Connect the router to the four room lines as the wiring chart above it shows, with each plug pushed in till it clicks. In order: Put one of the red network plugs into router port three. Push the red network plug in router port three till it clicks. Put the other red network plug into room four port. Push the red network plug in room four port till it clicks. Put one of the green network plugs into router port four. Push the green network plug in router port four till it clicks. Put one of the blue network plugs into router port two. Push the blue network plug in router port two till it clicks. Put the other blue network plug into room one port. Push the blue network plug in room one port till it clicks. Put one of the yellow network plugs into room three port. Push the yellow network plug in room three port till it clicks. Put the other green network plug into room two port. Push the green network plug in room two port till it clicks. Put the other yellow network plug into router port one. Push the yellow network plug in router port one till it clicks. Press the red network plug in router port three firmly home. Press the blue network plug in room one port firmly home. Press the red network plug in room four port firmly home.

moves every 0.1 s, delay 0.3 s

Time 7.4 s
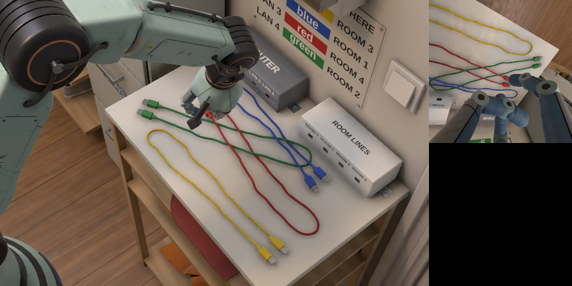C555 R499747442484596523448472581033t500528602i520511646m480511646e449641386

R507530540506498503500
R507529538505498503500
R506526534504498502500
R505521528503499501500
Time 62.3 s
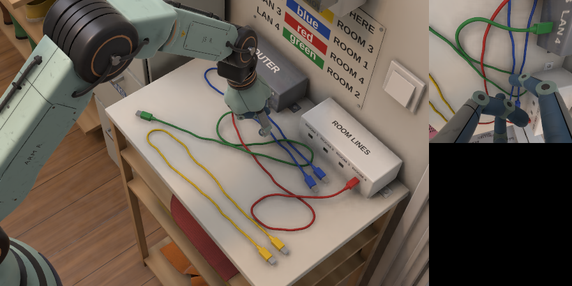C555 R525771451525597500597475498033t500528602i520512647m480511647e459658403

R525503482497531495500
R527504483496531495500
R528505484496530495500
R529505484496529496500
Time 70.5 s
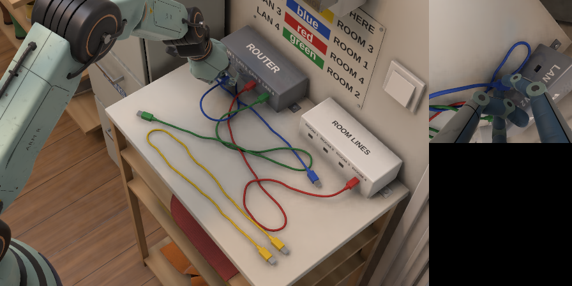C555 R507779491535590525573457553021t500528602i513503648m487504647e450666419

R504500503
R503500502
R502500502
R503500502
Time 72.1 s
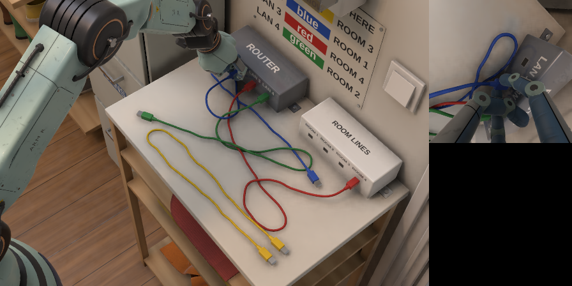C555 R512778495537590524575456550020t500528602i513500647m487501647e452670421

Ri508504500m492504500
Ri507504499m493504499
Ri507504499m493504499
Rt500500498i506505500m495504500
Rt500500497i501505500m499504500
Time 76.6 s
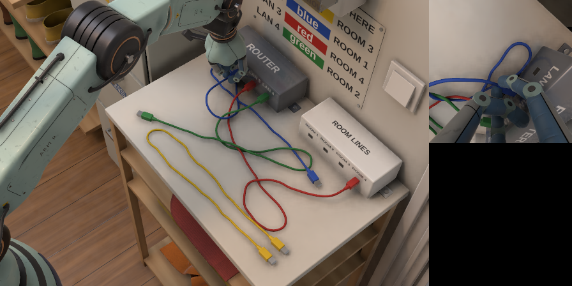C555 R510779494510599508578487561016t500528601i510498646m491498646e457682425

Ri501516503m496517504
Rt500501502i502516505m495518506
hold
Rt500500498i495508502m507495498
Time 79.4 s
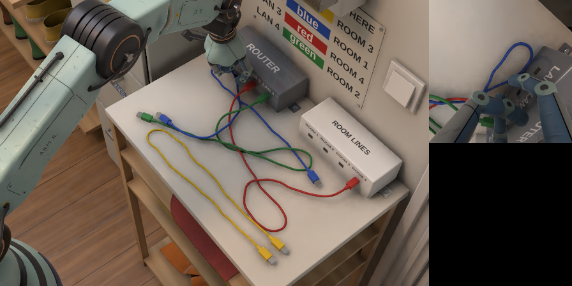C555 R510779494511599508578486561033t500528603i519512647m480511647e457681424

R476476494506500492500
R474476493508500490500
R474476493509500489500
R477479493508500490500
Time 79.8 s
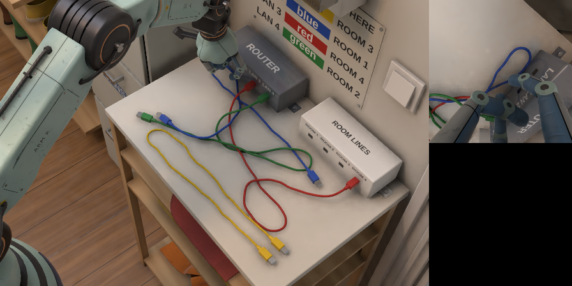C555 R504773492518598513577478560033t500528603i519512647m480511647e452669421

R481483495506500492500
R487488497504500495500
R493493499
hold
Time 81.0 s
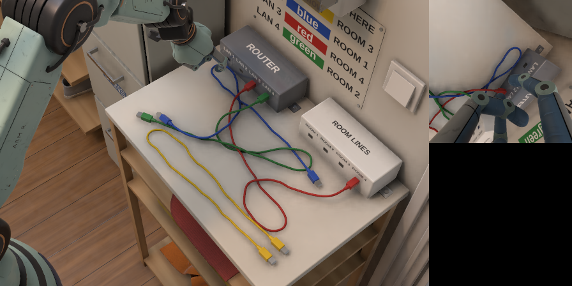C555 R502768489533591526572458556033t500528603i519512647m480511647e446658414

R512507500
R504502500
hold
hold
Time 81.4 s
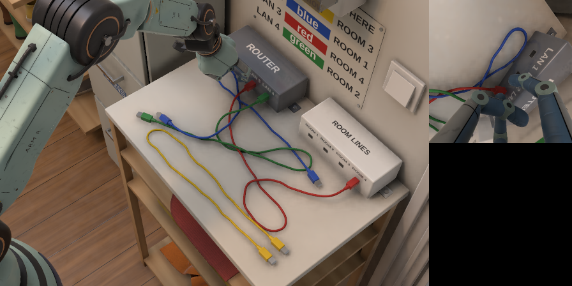C555 R512774489533591526572458556033t500528603i519512647m480511647e452664416

R490500492500489500500
R481500485500479500500
R480499483500475500500
R482500485500473501500
R483500487500472501500
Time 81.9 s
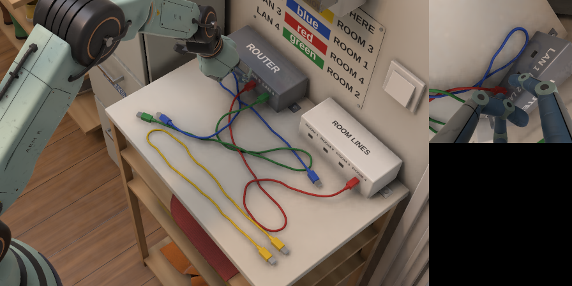C555 R510774488532591528568458560033t500528603i519512647m480511647e452663415

R484500486500472501500
R483500486501471501500
R482500486501470501500
R482500487500469500500
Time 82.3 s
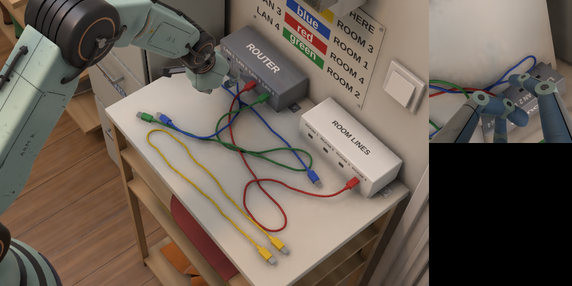C555 R502774482519591537540458581033t500528603i519512647m480511647e452657409

R482500486500468500500
R482500487500469501500
R482500487500469501500
R481500487500469501500
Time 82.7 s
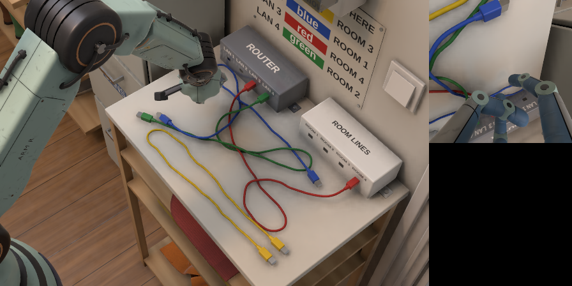C555 R493774475499591542496458591033t500528603i519512647m480511647e454654404

R481500488500469501500
R481501489500471500500
R481501488500477500500
R485500490500485501500
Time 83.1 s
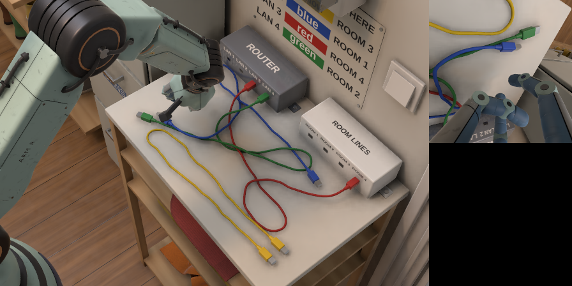C555 R485774470482591538461458582033t500528603i519512647m480511647e455654403

R493500496500493501500
hold
R500500500
hold
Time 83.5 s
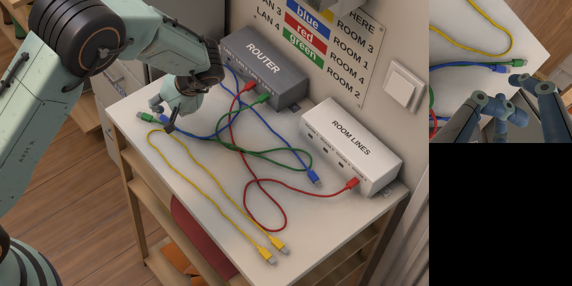C555 R477774465470591530436458564033t500528603i519512647m480511647e455654403

R500502500497501502500
R500507501491502507500
R500511501487502510500
R501512501486502512500
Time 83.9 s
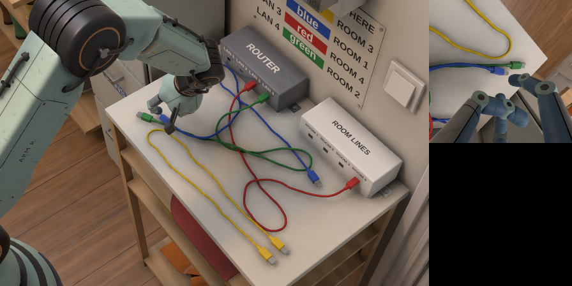C555 R477774465469590530435457563033t500528603i519512647m480511647e455654403

R501511500486502512500
R501512500486502511500
R501513500490502509500
R500514500
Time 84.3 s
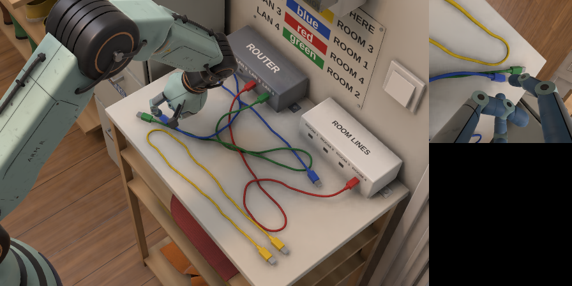C555 R476778464458589516442460571033t500528603i519512647m480511647e459663408

R500510500499500501500
hold
R500501500
hold
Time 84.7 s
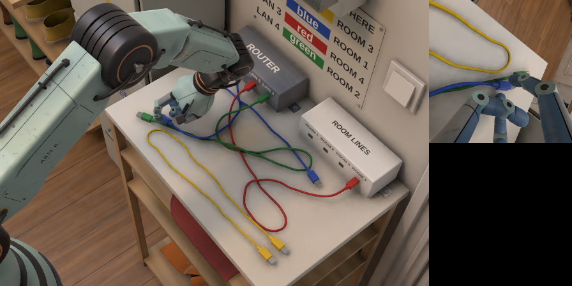C555 R476783464447585504449464578033t500528603i519512647m480511647e464674413

R500500500
R500501501
R500502502
R500503502
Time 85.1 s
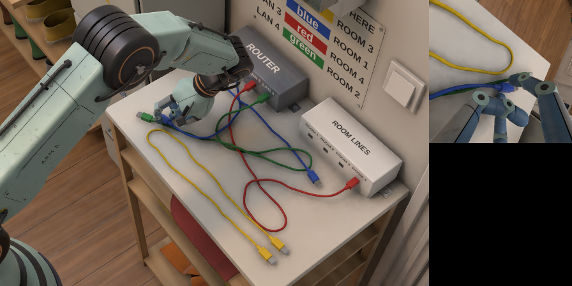C555 R476784464447585504449464578033t500528603i519512647m480511647e464675414

hold
Rm497502501
R499501500m494502502
Rm492503503
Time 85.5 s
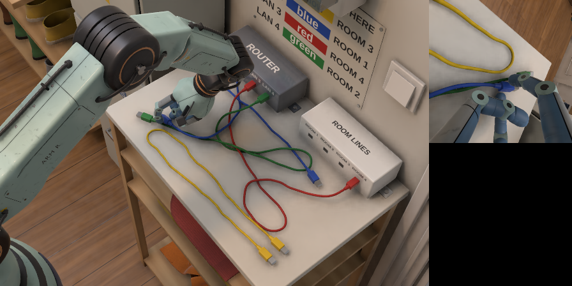C555 R477785465448585504449464578032t500528603i519512647m482511646e464675414

Ri491494499m498500502
Rm507495501
Ri490494498
Ri489494496
Ri487494495
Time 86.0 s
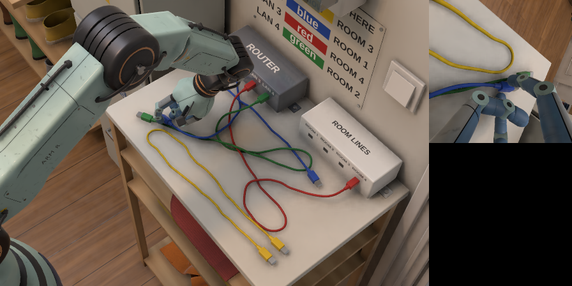C555 R477785465448585504449464578029t500528603i515509647m482511646e464675414

hold
hold
Ri489496495
hold
hold
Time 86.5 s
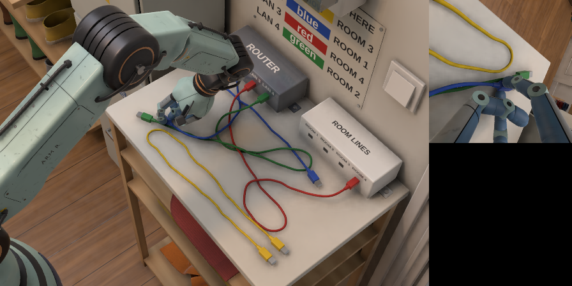C555 R476785465447585505449464578023t500528603i511506647m485508648e464675414

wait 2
R501500501505504494500
R502498503510508489500
R502497504512510486500m504498499
R502498504512511485500i491498496m505498499
R502498505511511484500i494499498m507498499
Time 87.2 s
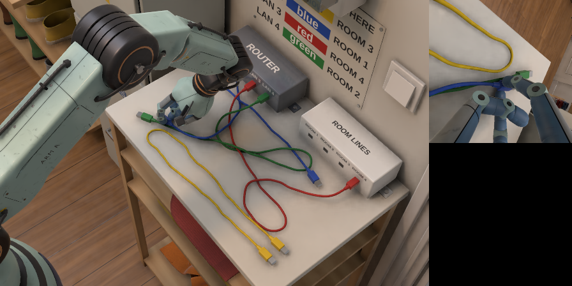C555 R477784465450586508449463578023t500528603i512505648m485508648e463673413

R502499505510510484500i496500499m508498499
R501501505510510483500t500500499i497500499m508498499
R501502505510510484500t500500498m508497498
R502503504508508487500
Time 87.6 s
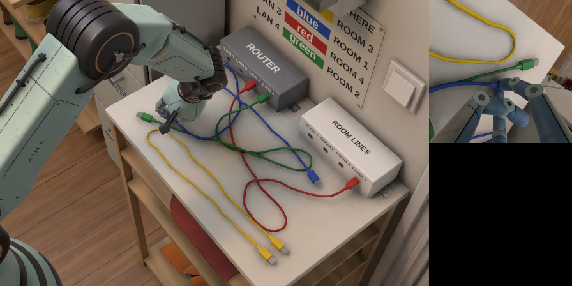C555 R478783468476592532454460579019t500528603i507503646m485506649e456658407

R502504502505506490500
R501504503504505491500
R501505502502504493500
R502505501t500500502
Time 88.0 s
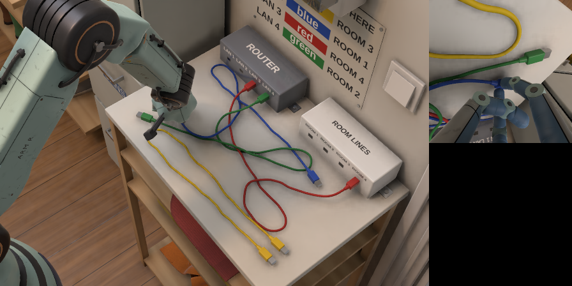C555 R479784470498589545455459579019t500528601i509504647m487505650e452655406

R502504502500501499500
Rt500500499
Rt500500497i494497497
Rm505496498
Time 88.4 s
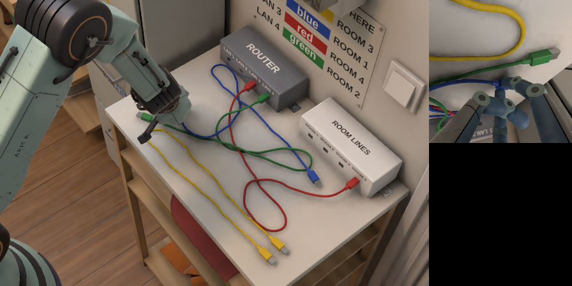C555 R480784470509587548456461581020t500528601i510505647m487506650e450654406

Ri507504499m493504500
Rt500500501
Ri507504499m493504499
Rt500500502i507504501m493505500
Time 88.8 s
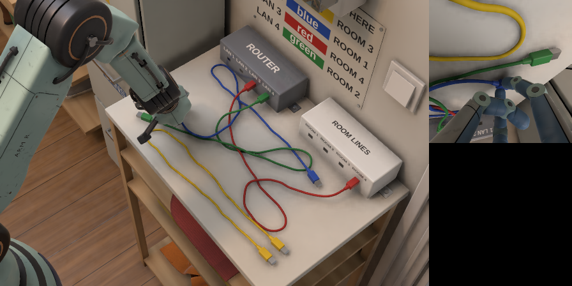C555 R480784470510587548456461581020t500528599i510505647m487507650e450654407

R500500501i504502501m498502499
Rt500500502m500500499
Ri502501501
Ri503502502m502499499
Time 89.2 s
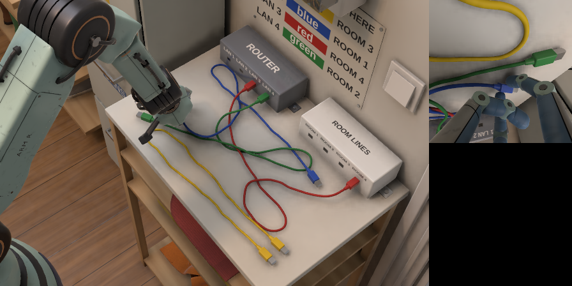C555 R480785471510588547456461581031t500528601i517510646m480511649e451654407

Ri504502502
Ri504502503
Ri505502502
Ri505501502
Ri505501501
R500501501500500501500i505500500
R500500502499499504500
R501500502497499507500i505499500
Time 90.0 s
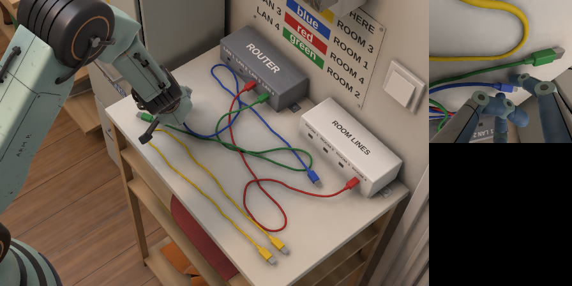C555 R480785470509587548456461581032t500528603i519512647m481511648e451654407

R502500501497499508500i502499500
R503500500496498509500i498500500
R503499501495497513500i496500500
R503500501493497516500m499500499
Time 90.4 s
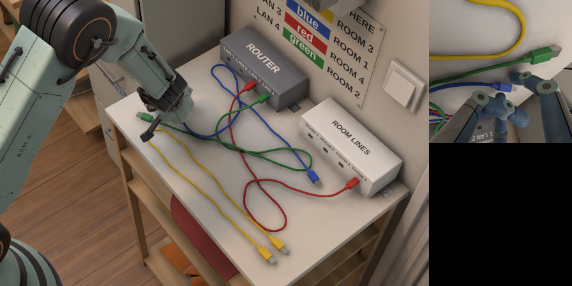C555 R480785471504589546457460581035t500528603i523511647m481511648e452655407

R504501501492497517500i498500499
R504500501492497517500
R503500501493497517500
R503501502493497516500
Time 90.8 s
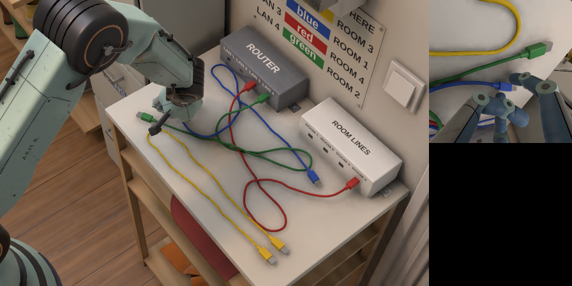C555 R481785471486591539462458583033t500528603i521511647m481511647e456659407

R503502502492497516500
R503502501492497515500
R501501500496499510500
R499502500499500504500
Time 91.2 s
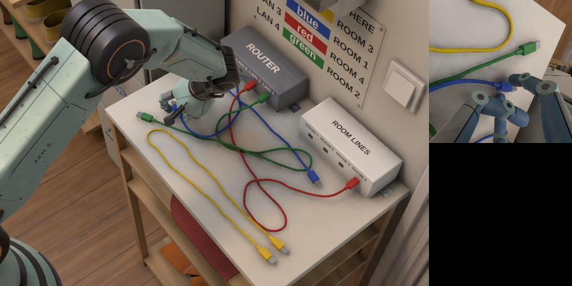C555 R482785472462588528468459586033t500528603i520511646m480511647e463668410

Rm498499501
Rm497498501
Ri492496501m499498501
R499501500m506493501
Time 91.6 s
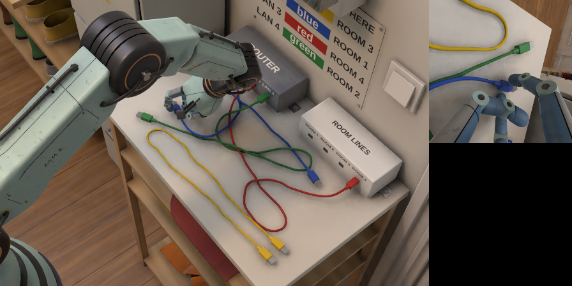C555 R482785472449584521472461588033t500528603i520511646m481512646e467677412

Ri493496500
hold
Ri496498499
Ri494498498
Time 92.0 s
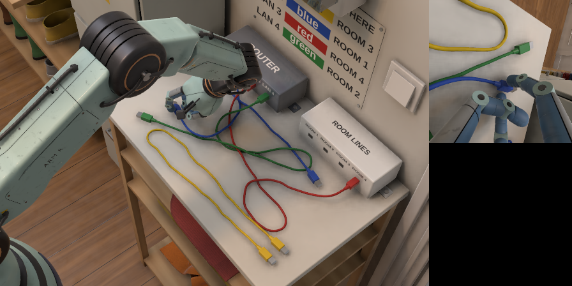C555 R482785472449583521472461588028t500528603i515509647m483511647e467677412

Ri492498496
Ri491498495
Ri490498495
Ri491499495
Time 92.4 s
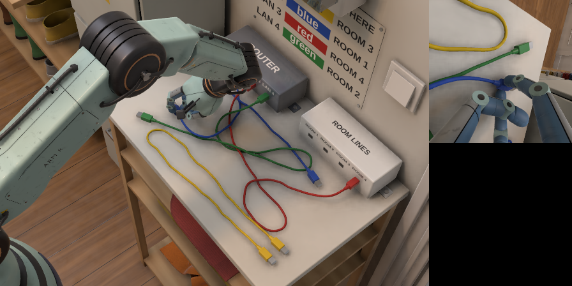C555 R482785472449583521472461588024t500528603i514507648m486509648e467676412

Ri492499496
Ri493499498
Ri494499499
R499503500501500498500i495498500
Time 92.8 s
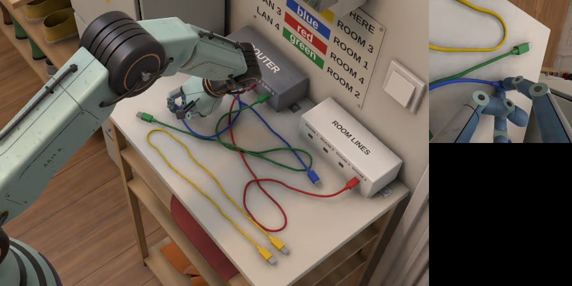C555 R482785471449583521472461588023t500528603i511507645m485508648e467676412

R497502500504500492500i496498501
R496501500507500486500i496498500
R495501500509500484500i496497499m503496500
R496502499509500483500
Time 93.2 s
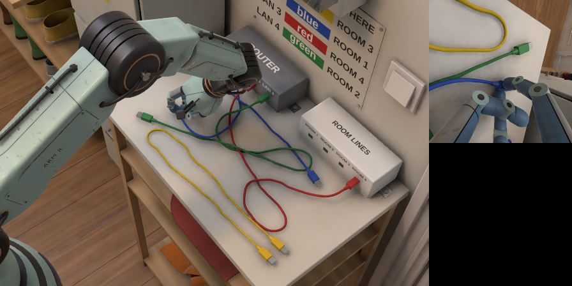C555 R482785471450584521472461588023t500528603i511507647m485508648e467676412

R496503498509500482500
R496504498507500484500
R496505498504500490500
R496506498502500495500i500503498
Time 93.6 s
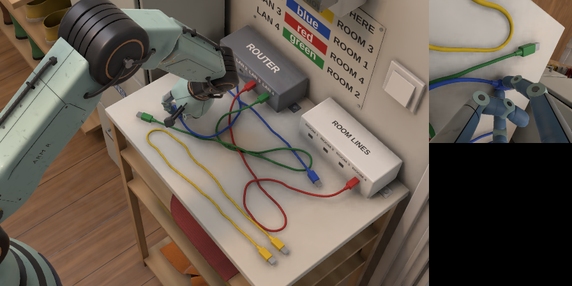C555 R481784471468589532463457583022t500528603i512505648m486506649e461665409

R496507498i502505499
R496508498498500501500i504506499
R495507498498500502500i503504499
R496505498498500502500i500500499
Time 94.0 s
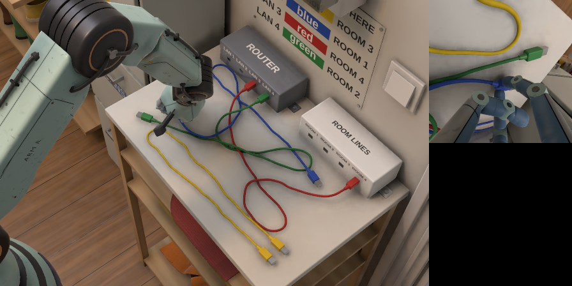C555 R480785471482590539456457579023t500528603i511507647m485507649e457659407

Ri498496500
hold
Ri498497501
hold
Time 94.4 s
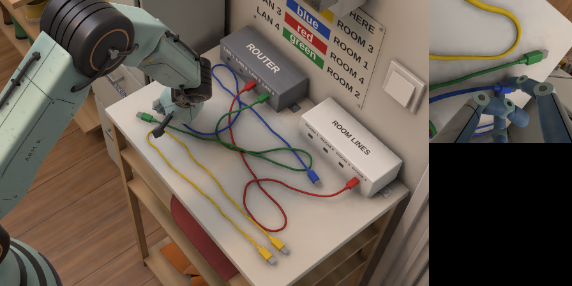C555 R479786470481590538457457580027t500528603i515511646m485507649e457660407

Ri497498500
Ri496498500
Ri501501500m494506499
Ri504503500m495507499
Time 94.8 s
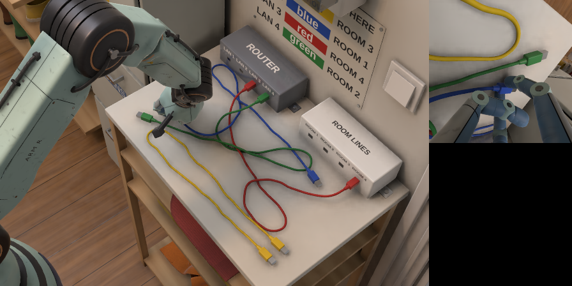C555 R479786470481590538457457580025t500528603i513508647m484507649e457660407

R498504500i507504499m496509499
Ri505503500m496507498
Ri506502501m498502498
Ri504500503m502496499
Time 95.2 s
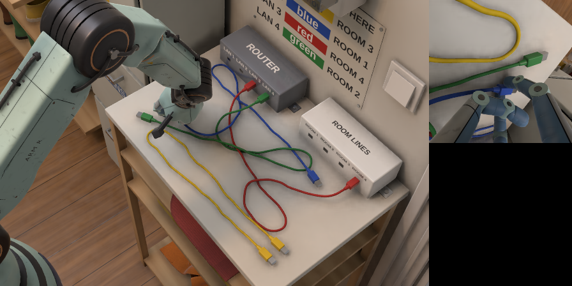C555 R479786470480591537457458580028t500528603i513508646m482512648e457660408

Ri502498503m504494500
Ri499496502
Ri498495502
Ri498494500m501498500
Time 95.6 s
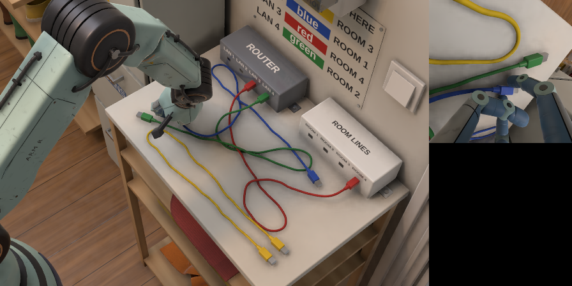C555 R479787470480591537457458580033t500528603i517510646m480515646e457660408

Ri498494499
Ri498494497
Ri500495497
Ri502496497
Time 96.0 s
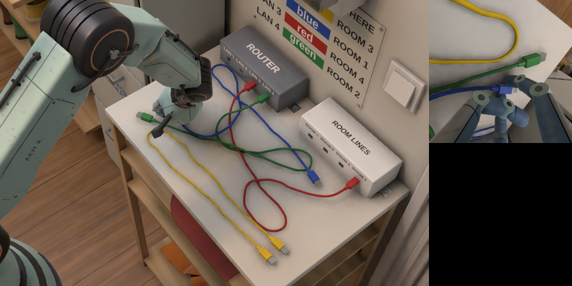C555 R478786470479591537457458580028t500528603i515509649m483510647e457660408

Ri502496497
R501498500
R500493500i501499500
R502490502498498504500i500502502
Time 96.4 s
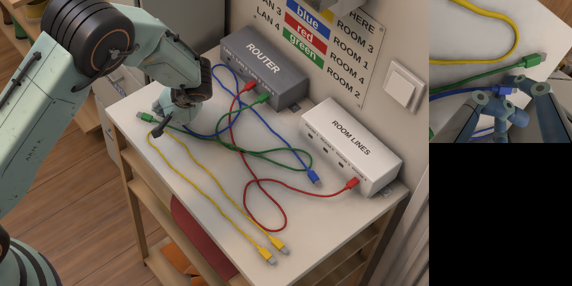C555 R478786470479591537457458580027t500528603i515507646m483510646e457660408

R504490503495496509500i499504502
R509495504493496513500i499503501
R513499504492496514500i500502500
R511502503492497512500
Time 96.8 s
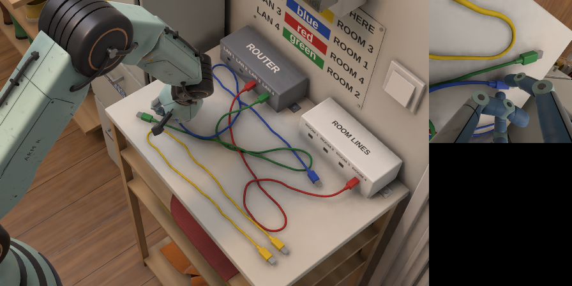C555 R479784470477591536457458580028t500528603i517506646m483509646e457660407

R506503502493498510500
R502502501496499506500
R500501500
hold
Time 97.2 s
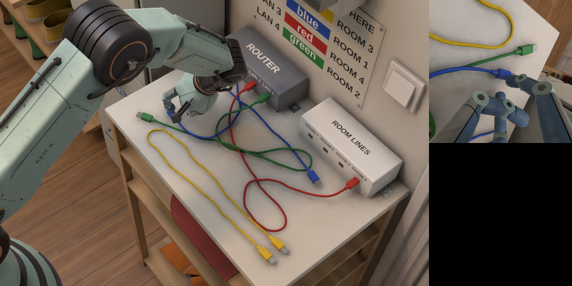C555 R482782471459588524461459583028t500528603i516509647m483509646e463669411

hold
Ri499500500m502499500
hold
hold
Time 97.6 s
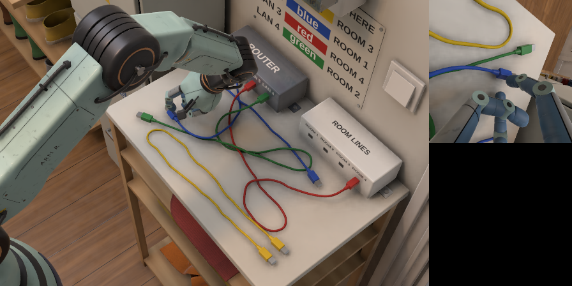C555 R483783471454586520462460584028t500528603i516509647m483509646e465673412

hold
hold
hold
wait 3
R497500498
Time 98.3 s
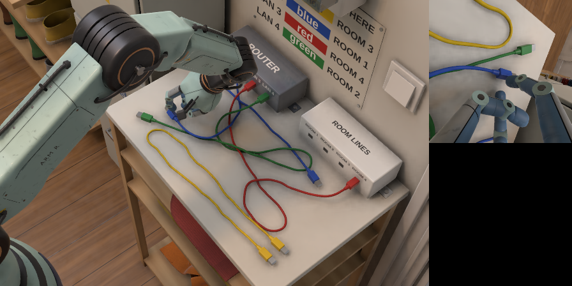C555 R483783471454586520462460584026t500528603i515509646m485508646e465673412

R495500495500499501500
R495501494
R496503494499500502500
R497504495498500502500
R498505497499500501500
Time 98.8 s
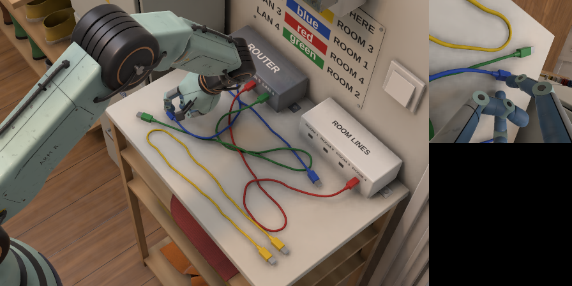C555 R481783470453586520462460583026t500528603i515509646m485508646e465672411

R499504499502500497500
R498503499505500493500
R497502499506500491500i499499500
R497502498505500491500i498499500
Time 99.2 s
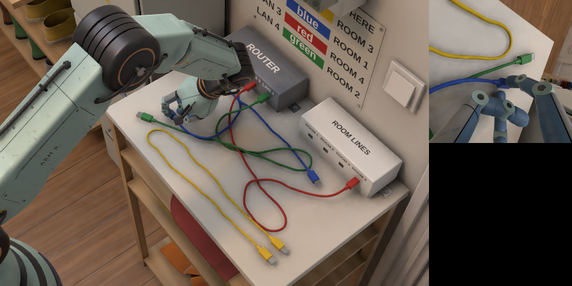C555 R480785468452586519463460584026t500528603i515509646m485508646e465673411

R498502499506500491500i497499500
R498502498506500491500i496499500
R497502498505500492500m499500501
R498502499505500492500i496499499
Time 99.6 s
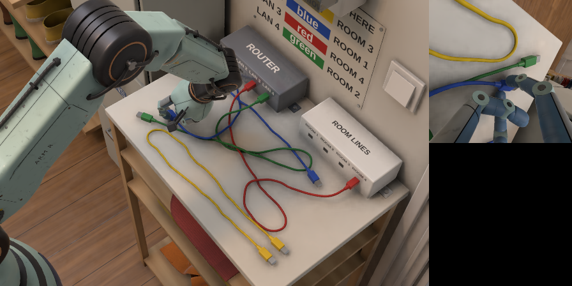C555 R479786468463589527457459580026t500528603i516509647m485509646e461665409

R499502500504500494500i497500498m499499501
R500502500502500496500i499500497
Ri501501497m499499500
Rm499498500
